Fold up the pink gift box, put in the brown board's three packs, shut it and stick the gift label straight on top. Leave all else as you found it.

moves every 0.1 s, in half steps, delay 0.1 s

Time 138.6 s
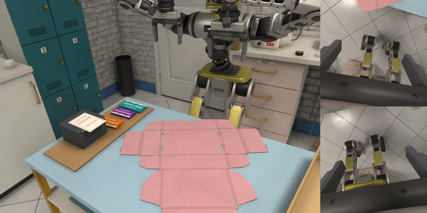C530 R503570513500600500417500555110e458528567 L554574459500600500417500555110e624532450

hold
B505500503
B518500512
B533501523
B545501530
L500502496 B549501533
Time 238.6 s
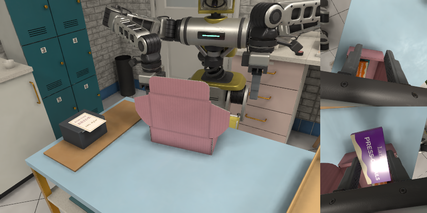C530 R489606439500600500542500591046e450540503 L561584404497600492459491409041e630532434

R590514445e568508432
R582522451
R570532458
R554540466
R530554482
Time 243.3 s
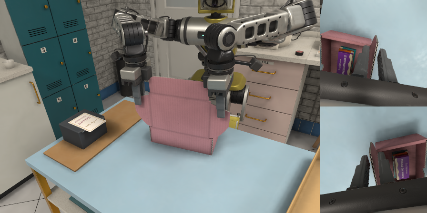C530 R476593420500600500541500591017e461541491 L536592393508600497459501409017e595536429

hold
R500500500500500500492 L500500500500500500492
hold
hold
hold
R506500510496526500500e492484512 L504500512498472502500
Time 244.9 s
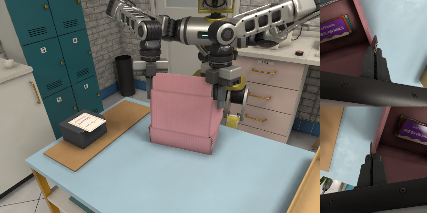C530 R485594429493598484600508503002e456531501 L537594407500599490565492424002e605527433

R522504502488562492500 L486506520496438516500
R522504502486562492500 L484506518498438518500
R520506502484558492500 L484508516494444518500
R516512508476536500500 L494514518482466518500
R514520518468512512500 L506522522470488518500e526478516
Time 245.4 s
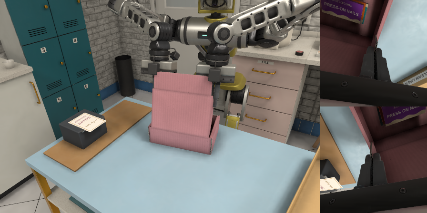C530 R490596430488596474586496449002e459526503 L533595412492598482595502470002e605523435

R512524524466502516500 L510526524466498518500e528494506
R510526522466500518500 L510530522464500516500e520510494
R506530520468496520500e510494496 L510532518464504514500e514524484
R506532520468494522500e496522482 L510534518464506512500e500528482
R504536518468494522500e498536466 L510538514462506512500e482532478
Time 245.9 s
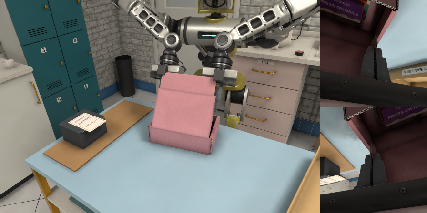C530 R493603436474578443587493451002e460521506 L536603418477583449594507468002e611522436

R502536514466496524500e512538452 L508540512460506512500e472550468
R502536512466498522500e522546442 L508540510460504512500e460560466
R502534508468498518500e516560446 L506538508466502512500e450554474
R502520504482498510500e506544468 L502524504482502506500
R500504498498500502500e496514496 L500508502
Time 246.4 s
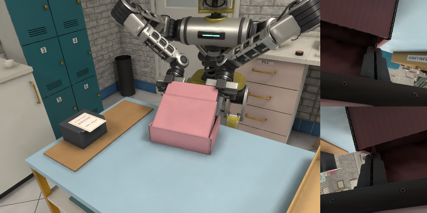C530 R494612439464549420590495457002e462533494 L538612421466556424592505462001e602534429

R498488494514500496500e480488524 L500494498514502492500
R496478494526498492500e476468542 L500482494524502484500
R496474492532498492500e482458546 L500478492530504482500
R496474490528498492510e492462538 L500480492528504484510
R498482492516498496508 L500488496518502490508
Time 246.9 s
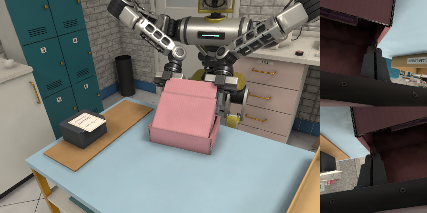C530 R493608439469565431591499458002e458530500 L537607419471570435592501461001e607528432

R498492494506500500509 L500496498508502496513
R498498498502500500500 L500496496502502498500
R500496500502498500500 L500496496500502498500
hold
hold
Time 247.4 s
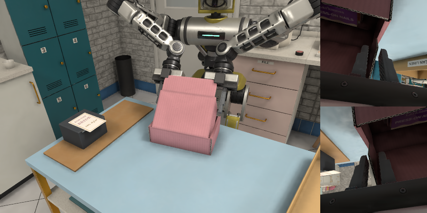C530 R493606438471570435591500459020e458526503 L537606419473575440591500459020e610526434

hold
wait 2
R508476522504500498500 L510474524498498502500
R510454542510498496500 L524454540494500500500
R474464548514498494500 L554464514498508492500
R432488542514500492500 L576490475504518482506e614524509
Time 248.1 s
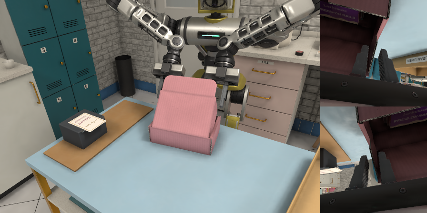C530 R493599444473573438592500460020e454522513 L541600424473574438591498458020e618522437

R426496531514502480500e421548603 L570506460508532478500e630560505
R442490522516502464504e425566603 L552508460512544478514e614570509
R466482512514502448500e447556590 L524508462514554480500
R488476502512504436505 L502510464516560484514
R496474498514504430500 L492512466516564486500
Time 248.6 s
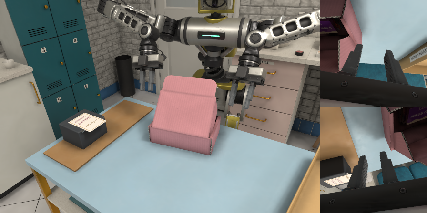C530 R479597450494585448588480458024e439533535 L555600415468583455571489431040e642535439

R496474498514504430500 L490512466516564486500e500542482
R498472498511504428500 L486512468516566486515e484550470
R498472498513504422500 L478520480514574486500
R498472500515504418503 L462526494508580486517
R506480498515506416500 L450532506504580488500
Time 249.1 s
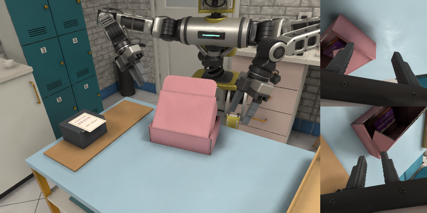C530 R478589450550575457555434449027e434547544 L551604406463593492515497401069e639544434

R512490494515506416500 L446536514502572492504
R516496494515504416500 L448536516500550496500
R520498492513504418500 L458534516498526498500
R526500490511506428500 L480528508498510498500
R536500486510504444500 L498526500500502500500
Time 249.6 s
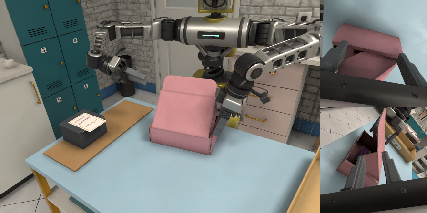C530 R481586448591517461486425436030e432564540 L537615410472595512460500408090e620550425

R552498478506502470500e502514470 L504526498
R556500476e504502470 L504530500e502506500
R532500484
L506530500
hold
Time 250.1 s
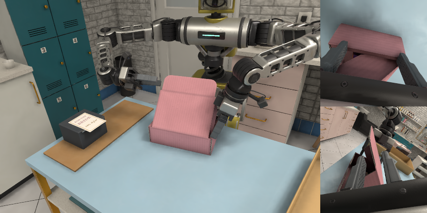C530 R492586444592500460471431434030e432567535 L537616410470594513460500409090e620550425

hold
hold
hold
R498502496
R498502494
hold
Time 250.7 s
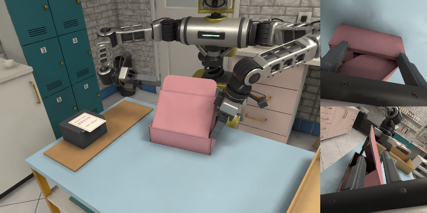C530 R491586444592500460471431434030e432567535 L537616410470594513460500409090e620550425

hold
R524502486500500500496
R546502476500498500494
R534502482
R510502492500500500486
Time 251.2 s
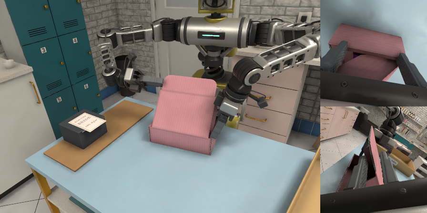C530 R498586441592500461472431434024e433567530 L537616410469594513460500409090e620550425

hold
R500500498500500500490
hold
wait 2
R498502498498500500500
R500506502480500508500
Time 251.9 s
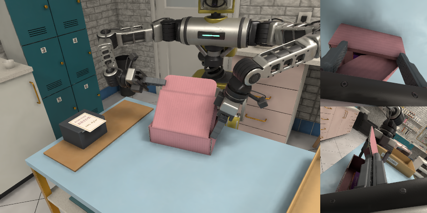C530 R498586441592500460472431434002e433567530 L537616410470594513460500409090e620550425

R502510504460500518500
R502514506454500520500
R502514504454500520500
R500512502456500520500
R500512500456500518500e500508504
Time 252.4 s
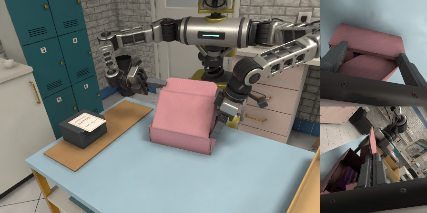C530 R499589442592500460483410460002e433571532 L537616410470594513460500409090e620550425

R500514500458500518500
R500514498460500518500
R500514498462500518500
R500514498462500518500
R500516498460500518500
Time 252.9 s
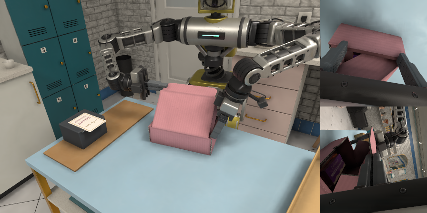C530 R499592443592500460499400498002e433574533 L537616410470594513460500409090e620550425

R498516496458500518500
R498516496458500518500
R498518496460500518500
R498518496462500518500
R498516494462500518500
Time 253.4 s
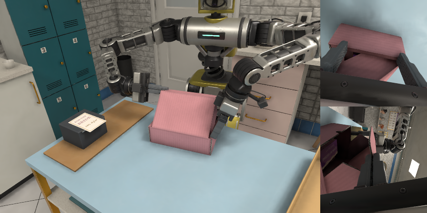C530 R499595443592500460516408537002e434579534 L537616410469594513460500409090e620550425

R498516492462500518500e502508500
R498518492460500518500e504512496
R496518492454500520500e504514498
R496518490454502520500
R496512490470502514500
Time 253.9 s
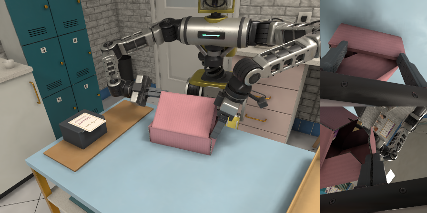C530 R499599443592500460531438572002e435584533 L537616410469594513460500409090e620550425

R498506494494502504500
R498498496520502492500
R500492498540500482500
R500488500550500478500
R500486500554502478500
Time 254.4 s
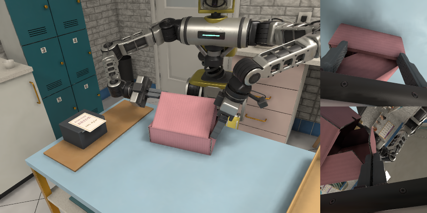C530 R499599443592500460528429564002e435582533 L537616410470594513460500408090e620550425

R500486498554502478500
R500484498552500476500
R500484498554500476500
R500484496550500478520e496476498
R500490496530500488500
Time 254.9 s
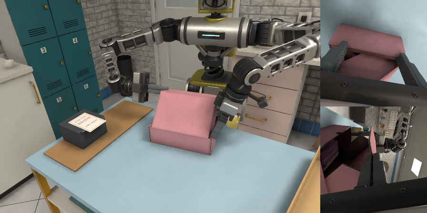C530 R499594443592500460509402520002e434577533 L537616410470594513460500408090e620550425

R500498496510500496500
hold
R494502500
R472502510
R452498518498498504500
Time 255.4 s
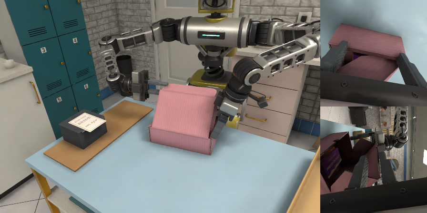C530 R499593443592500460505401511022e433576533 L537616410469594513460500408090e620550425

R466478512486482530500
R492458500474466556506
R512458486470460568500
R522466476468460570511e517426426
R532476464468460568500
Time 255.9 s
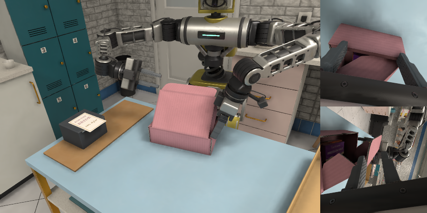C530 R494585445592534480539415535039e435561525 L537616410470594513460500408090e620550425

R540482456468460568511
R544486454470460568500
R546490456470460568513
R552508460470462566500
R558528466470464562512
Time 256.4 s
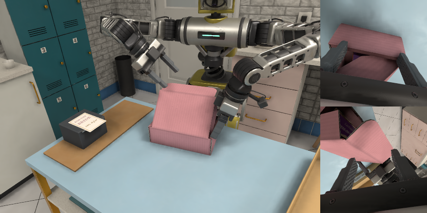C530 R506580434557582492558467574063e450542502 L537616410470594513460500408090e620550425

R562538470472464560500e572446449
R558536472474468556500
R536520482484480534500
hold
R498502498
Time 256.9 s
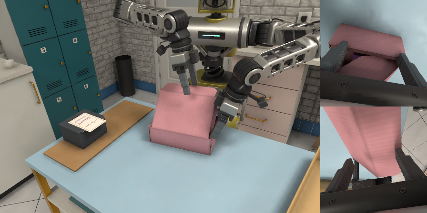C530 R519588427518597484541507591075e464533493 L537616410469594513460500408090e620550425

hold
hold
hold
R500512498
R500520500
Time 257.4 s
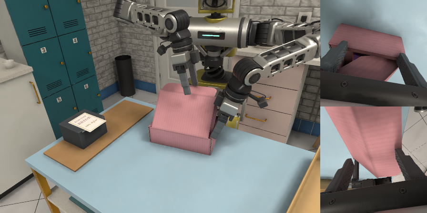C530 R519588428519597484542507591075e464533493 L537616410470594513460500408090e620550425

R500522500
R500524500500498500500
R498526498496500502500
R496524494492502504500
R494524488488504506500
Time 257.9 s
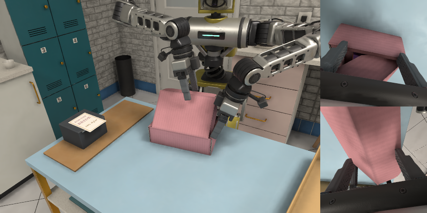C530 R519594428518597481542510590075e463535493 L537616410469594513460500408090e620550425

R492526484482504508500
R490526480478506510500
R488526478478506510500
R490526480478506510500
R490526484480506508500
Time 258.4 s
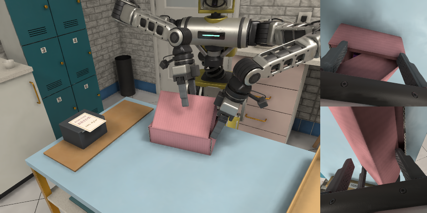C530 R516600424508592462545531584075e462533494 L537616410470594513460500408090e620550425

R496528492482504506500
R500532500486504506500
R502530502e510496494
R500526502498500502500
R500524500
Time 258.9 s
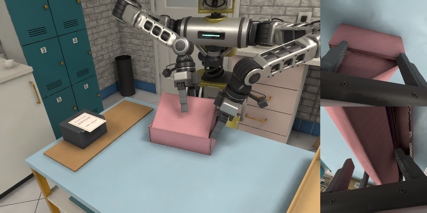C530 R516607424503588452545541579075e463532493 L537616410469594513460500408090e620550425

R500522500
R502516500
R500514500506500498500
R502516500524496492500
R504520504540492484500
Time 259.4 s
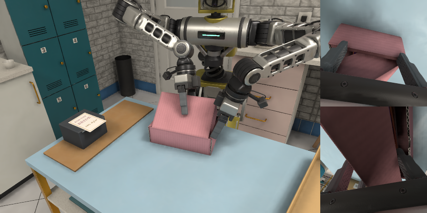C530 R516609424503588453545541580077e464533493 L537616410470594513460500408090e620550425

R510526514544490480500
R514528522542490482500
R518528528530492486500
R518524526
R516526522
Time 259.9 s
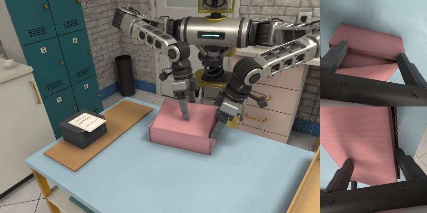C530 R518612428516596478542514590076e462540491 L537616410470594513460500408090e620550425

R508526512
R504526506
R504524504
R504516502
hold
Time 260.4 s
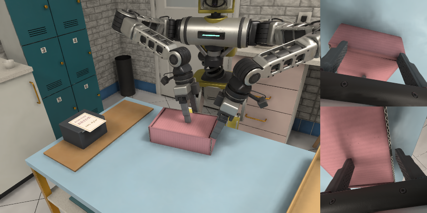C530 R519617430517596479542512590075e462542490 L537616410470594513460500408090e620550425

hold
R502474502
R496438502502502500486
R460430494490522512500e498440532
R420448491478542526482
R402456489472550532500
